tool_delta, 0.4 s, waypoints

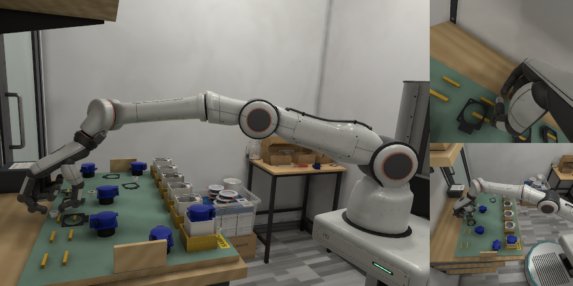R -402 353 727, 4 99 -10, -94 0 -34, 10, tips 24 44 154, 25 89 156, 9 62 105, -14 57 94, -30 56 84. Base. Camera 380, 1 19 98, 100 -5 0

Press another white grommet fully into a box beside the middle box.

R500500500500500500492t500505500i500494500m500500499r500500499l500501499
